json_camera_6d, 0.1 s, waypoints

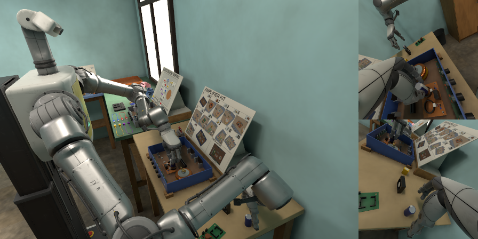R 242 315 709, 8 89 44, 5 -45 89, 89, tips 9 -5 134, 23 109 136, 5 92 135, -11 44 71. L -33 195 997, 8 89 45, -60 -31 73, 15, tips 16 -33 134, 26 -65 136, 6 -64 135, -11 -46 60. Base. Camera 684, -8 -89 -44
{"right": {"position": [0.242, 0.315, 0.709], "rotation": [-0.995, 0.052, 0.083, 0.051, -0.448, 0.893], "gripper": 0.089, "thumb": [0.009, -0.005, 0.134], "index": [0.023, 0.109, 0.136], "middle": [0.005, 0.092, 0.135], "ring": [-0.011, 0.044, 0.071]}, "left": {"position": [-0.033, 0.195, 0.997], "rotation": [-0.793, 0.330, -0.512, -0.603, -0.311, 0.734], "gripper": 0.015, "thumb": [0.016, -0.033, 0.134], "index": [0.026, -0.065, 0.136], "middle": [0.006, -0.064, 0.135], "ring": [-0.011, -0.046, 0.060]}, "base": [0.000, 0.000, 0.000]}

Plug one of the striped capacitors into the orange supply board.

{"right": {"position": [0.242, 0.315, 0.709], "rotation": [-0.996, 0.061, 0.071, 0.037, -0.449, 0.893], "gripper": 0.104, "thumb": [0.008, -0.011, 0.133], "index": [0.026, 0.113, 0.135], "middle": [0.006, 0.113, 0.136], "ring": [-0.011, 0.044, 0.071]}, "left": {"position": [-0.033, 0.195, 0.997], "rotation": [-0.793, 0.330, -0.512, -0.603, -0.311, 0.734], "gripper": 0.001, "thumb": [0.019, -0.063, 0.122], "index": [0.022, -0.048, 0.130], "middle": [0.006, -0.050, 0.128], "ring": [-0.011, -0.045, 0.061]}, "base": [0.000, 0.000, 0.000]}
